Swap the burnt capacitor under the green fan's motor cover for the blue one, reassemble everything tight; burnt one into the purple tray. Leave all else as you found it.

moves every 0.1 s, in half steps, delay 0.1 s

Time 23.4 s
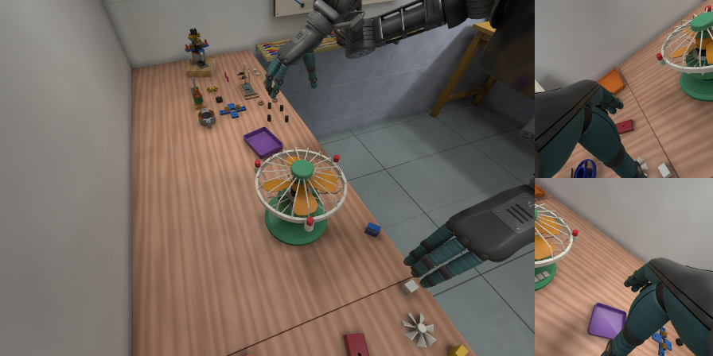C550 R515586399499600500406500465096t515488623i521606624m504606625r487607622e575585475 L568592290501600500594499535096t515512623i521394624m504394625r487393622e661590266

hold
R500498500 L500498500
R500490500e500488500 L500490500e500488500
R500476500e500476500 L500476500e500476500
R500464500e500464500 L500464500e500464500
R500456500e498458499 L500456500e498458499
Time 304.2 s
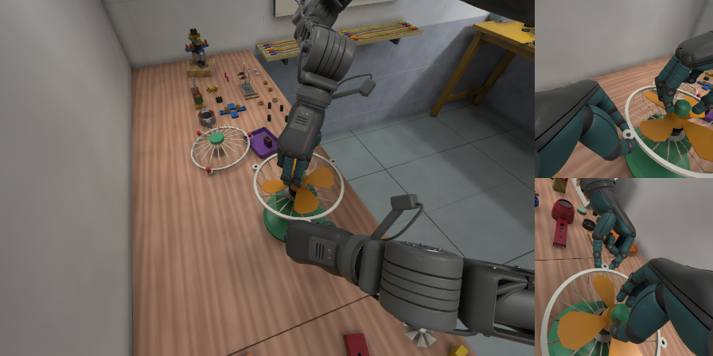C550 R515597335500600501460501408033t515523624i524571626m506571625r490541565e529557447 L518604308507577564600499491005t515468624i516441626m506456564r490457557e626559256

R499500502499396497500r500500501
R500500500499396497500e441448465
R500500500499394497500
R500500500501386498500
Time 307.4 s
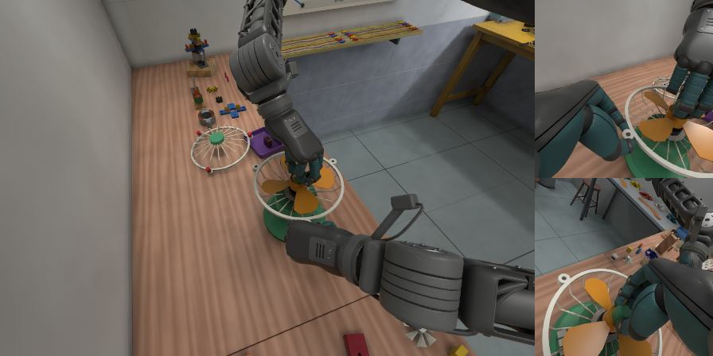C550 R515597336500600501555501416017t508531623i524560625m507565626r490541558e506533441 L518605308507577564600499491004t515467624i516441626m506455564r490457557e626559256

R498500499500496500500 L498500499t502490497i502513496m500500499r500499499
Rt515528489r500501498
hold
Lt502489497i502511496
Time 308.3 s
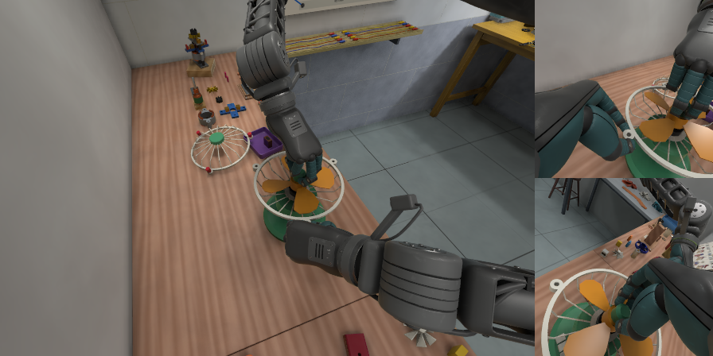C550 R515597335500600500554500416017t510531624i524561625m505563625r490543556e506532441 L518605308507577564600499491005t515468624i516441626m506455563r490456556e626559256

R500500500500540500500t515529488 Li501508498r500501501
R500498500500528500500
R498498499500514500500
Rt518529488 Lt502495499i502510497
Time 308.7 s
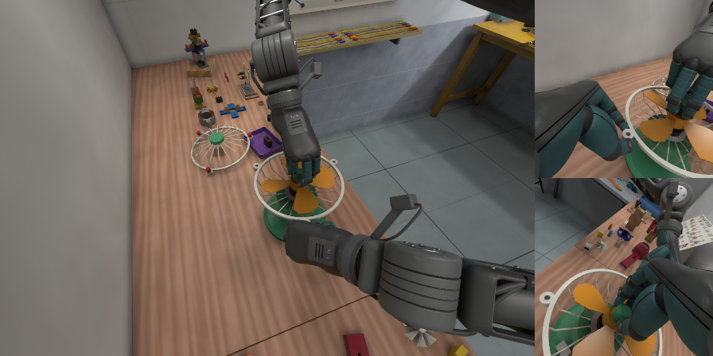C550 R515597335500600500533500405016t509531623i525560625m506564625r490543556e507533445 L518605308507577564600499491004t515467624i515440626m506455563r490457557e626559256

Lt502493498i502512496
Rt515526490i497487496 Lr500500499
R498500499500488500500t508512497i498494498m500493497 Lt501497499i501505498
R498500499500470500500t500499500i500501500m500501500 Lt500501500i500499500r500500501
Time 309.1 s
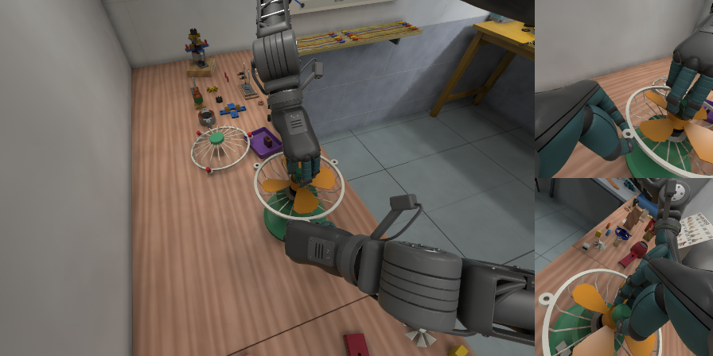C550 R515597335501600500535500406016t509531623i525560625m506564625r490543556e507533445 L518605308507577564600499491004t515467624i516440626m506455563r490457556e626559256

R498500499500470500500t500497500i500503500m500503500 L503500499500498500500t500503500i499497500r500500501
R500498500t499496500i500504500m500505500 L501498498t500505500i499495500
R500490500t502488500i499513500m500513500r500499503 L500490500500500500500t500510500i499489499m500500502r500501503
R499478502t504481500i498522499m500517500r500498506 L500478500t500506500m500503504r500501505
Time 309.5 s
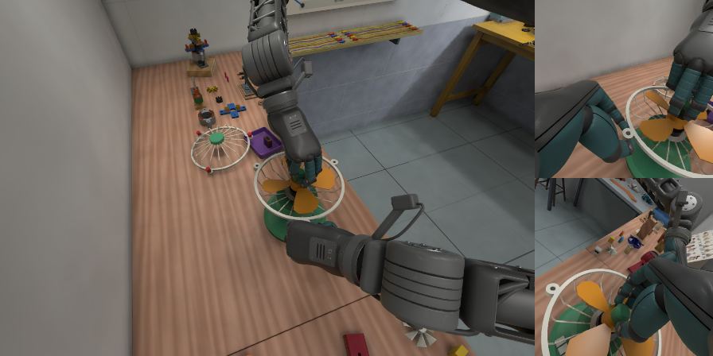C550 R515596335500600500547500412028t509526624i525566625m506570625r490542556e506532443 L518604308507577564600499491012t515472624i515434626m506455564r490458557e627559256

R495460504t505484501i499517500m500513500r500497507 L500464500t500504501i500495500m500501504r500502506
R492446512502502501500t503491500i499509500r500499506 L497456501500502500500m500501507r500501505
R468458535503506499500r500500504 L490458493493516501500i500502500m500500506r500501504
R438486567502510496500t501500500r500500503 L479468480482536504500m500500502
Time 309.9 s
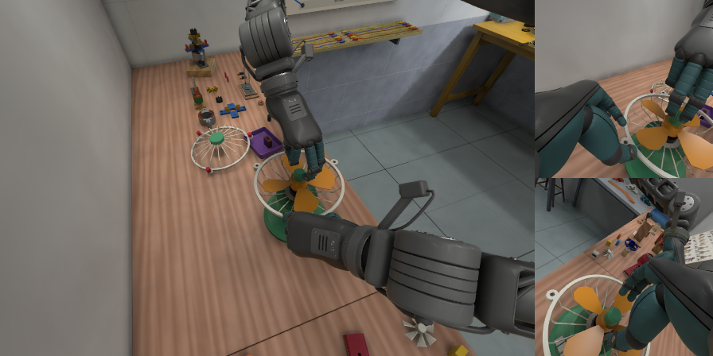C550 R513587338500600501546501411058t514510624i524583625m506583625r490540564e505528446 L518596308509578562599499487018t515476624i515429626m506457571r490460564e625557254

R416514592503514495500r500500502e520480571 L471482469476554508500m500500502r500500502
R413528599503514495500e523482568 L469492468472562510500m500500502
R414536597505514496500e524488558 L473498470474558511500
R415542595505514496500e524494546 L479502476479548510500
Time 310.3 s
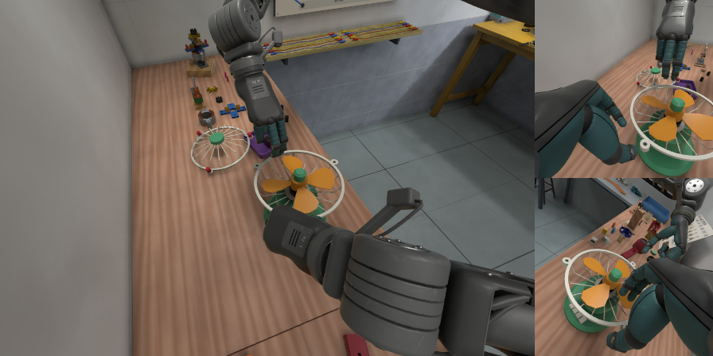C550 R497591355503600503538501407058t515510624i524583625m506583625r490540566e509525457 L513594301523587543589499454018t515476625i515430625m506457573r490460566e613554251

R415546595502514496500e520496535 L489506483487530507500
R417552595502514496500 L495504493495514504500
R418554593502512496500
R419556591503512495500 L500500500
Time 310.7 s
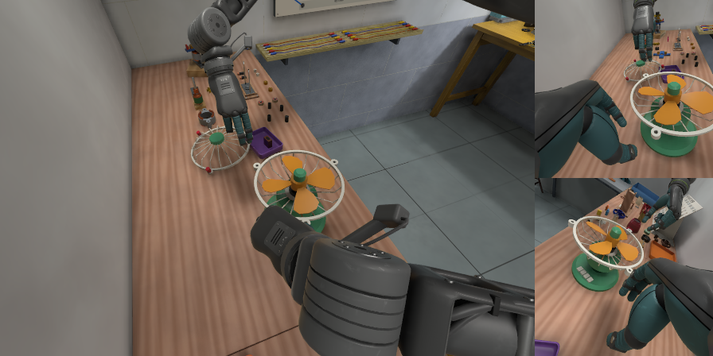C550 R480601375507600504529502404058t515510624i524583625m506583625r490540566e513525465 L511595298526591532579499438018t515476625i515430625m506457574r490460566e604552251

R417554590503514495500
R421552587504514497500
R435546574504510497500
R447534558501508498500e491508482
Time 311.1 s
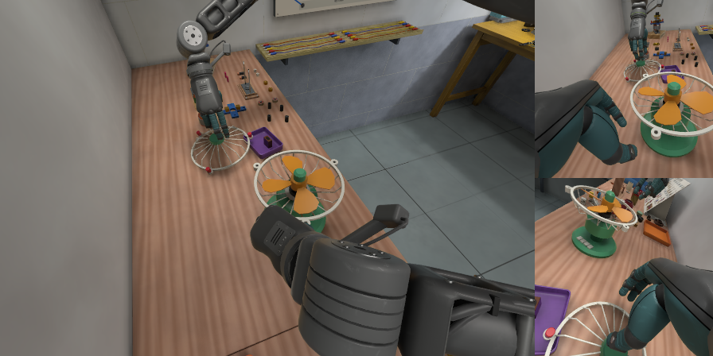C550 R462613395511599505519503402058t515510624i524583625m506583625r490540566e514529464 L511595298526591532579499438018t515476625i515430625m506457574r490460566e604552251

R468520535501506498500
R485508515
hold
R501500498
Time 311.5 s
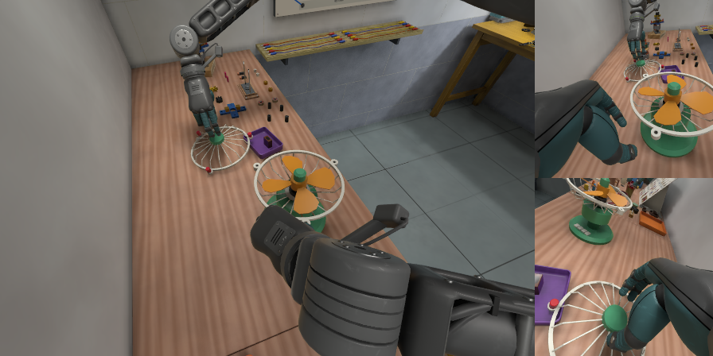C550 R458615400512599505517503401058t515510624i524583625m506583625r490540566e513530462 L511595298526591532579499438018t515476625i515430625m506457574r490460566e604552251

hold
R501508494
R500522482499498502500
R501532480
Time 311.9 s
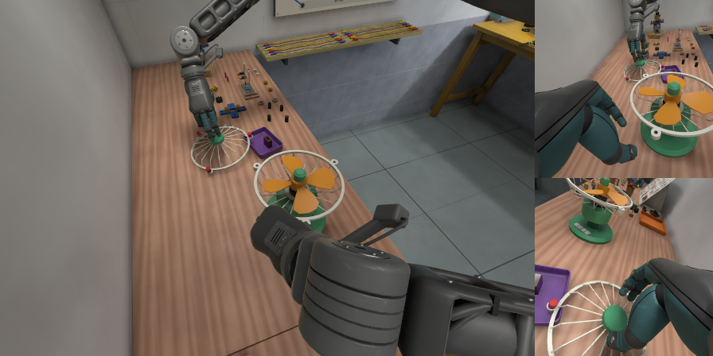C550 R458616399512599505517503401058t515510624i524583625m506583625r490540566e513530462 L511595298526591532579499438018t515476625i515430625m506457574r490460566e604552251

R501530489
R500528500
R499528502
R501520498
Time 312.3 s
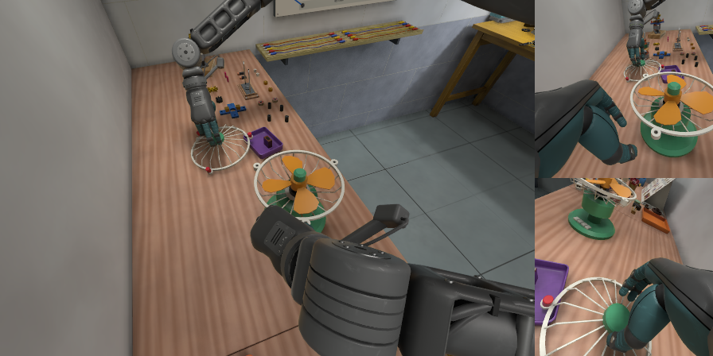C550 R458624397512599505517503402058t515510624i524583625m506583625r490540566e513534457 L511595298526591532579499438018t515476625i515430625m506457574r490460566e604552251

hold
R499502502
hold
Rt500503500i500497500m500498500
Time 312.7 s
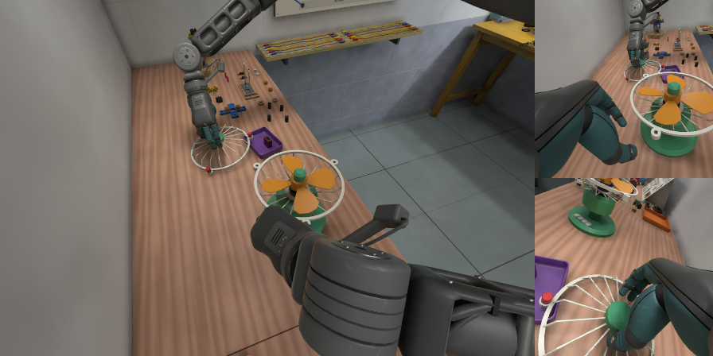C550 R458625397511599505517503402058t515510624i524583625m506583625r490540566e513535456 L511595298526591532579499438018t515476625i515430625m506457574r490460566e604552251

Rt500505500i500495500m500495500
Ri500495500
Rt500505500i500495500m500495500
Rt500504500i500495500m500495500
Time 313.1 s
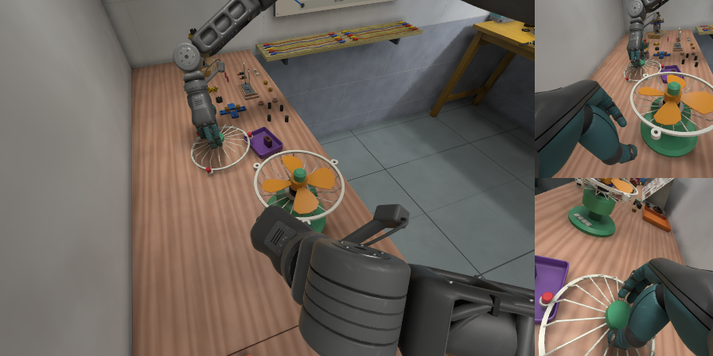C550 R458625397511599505517503402050t515514624i524578625m506579625r490540566e513535456 L511595298526591532579499438018t515476625i515430625m506457574r490460566e604552251

Rt500504500i500495500m500495500
Rt500499500i500495500m500495500
Ri500495500m500495500
Ri500495500m500495500
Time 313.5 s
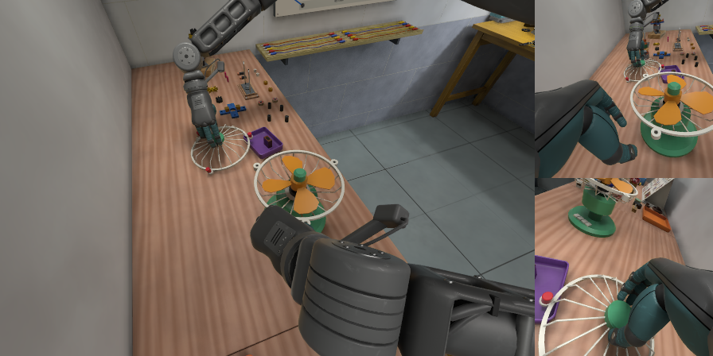C550 R458625397511599505517503402044t515514624i524572625m506574626r490540566e513535456 L511595298526591532579499438018t515476625i515430625m506457574r490460566e604552251

Ri500495500m500494500
Ri500495500m500494500
Ri499500500m500494500
R502502501502500501500i500501500m500494500
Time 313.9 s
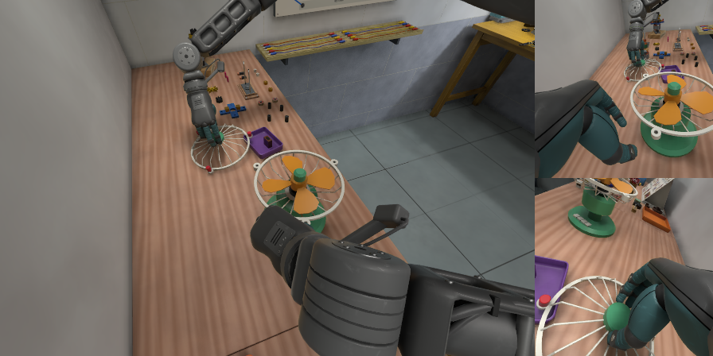C550 R458624397511599505517503402042t515512624i524568626m506569626r490540566e513535456 L511595298526591532579499438018t515476625i515430625m506457574r490460566e604552251

Rm500494500
Rt500503500i500499500m500498499
Rt501510499i500496499m500497498r500500499
Rt501517498i499493498m500494497r500500497
